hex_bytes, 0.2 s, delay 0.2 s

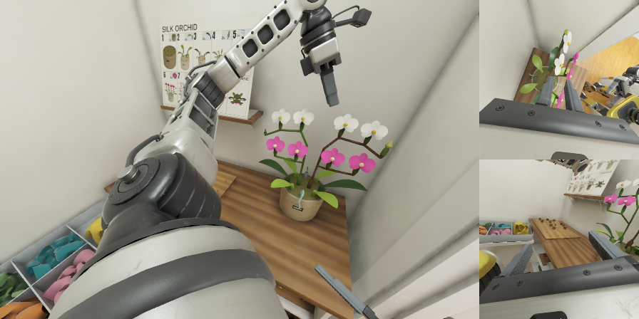R 99 344 89, -60 -2 80, 73 -42 54, 110. L 226 95 407, 42 89 -18, -30 -6 -95, 22. Base. Head 67 34. Camera 523, 0 56 83, 100 0 0

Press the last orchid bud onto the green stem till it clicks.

8008008008008008000006137E96EC89A99B80FCC8800800800800800
